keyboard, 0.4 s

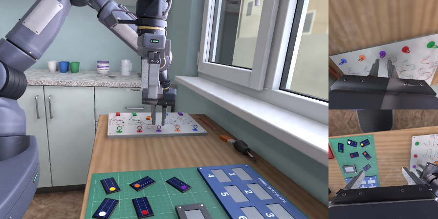R -33 94 523, 0 100 0, -22 0 98, 110. L -4 251 740, 2 98 19, -100 1 9, 22. Camera 282, 2 27 96, 100 -6 0

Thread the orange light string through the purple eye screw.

L> r4 s19 k7 q8
